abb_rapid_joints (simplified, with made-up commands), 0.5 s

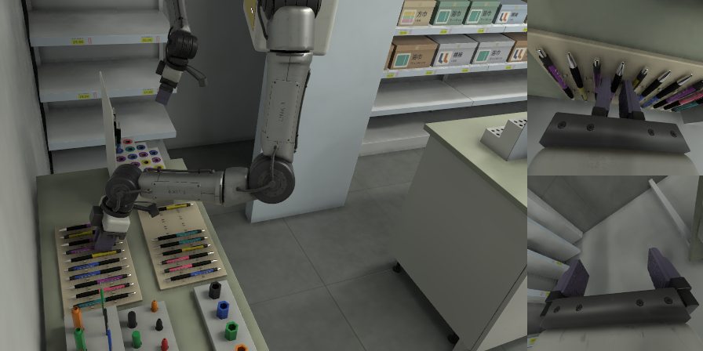R joints 64 48 -125 128 19 -71 114, 303 -220 143, 31 -4 -95, 13 99 0, 94. L joints -4 20 -8 91 11 -67 26, 425 339 29, 33 9 -94, -27 96 0, 17. Torso joints 566. Base. Camera 249 1186 871, -17 -79 -59, -98 12 12
T_ROB_R: MoveAbsJ [64.4,47.9,-125.2,128.4,19.5,-70.7,113.8], v10, fine, tool0;
T_ROB_R: g_MoveTo 94.0;
T_ROB_L: MoveAbsJ [-3.6,20.3,-8.4,91.3,11.1,-66.6,26.2], v10, fine, tool0;
T_ROB_L: g_MoveTo 17.1;
Set_torso [566.0];
Set_base [0.0,0.0,0.0];

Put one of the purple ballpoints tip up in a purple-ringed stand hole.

T_ROB_L: MoveAbsJ [-3.6,20.3,-8.4,91.0,11.0,-66.3,26.2], v10, fine, tool0;
T_ROB_L: g_MoveTo 0.1;
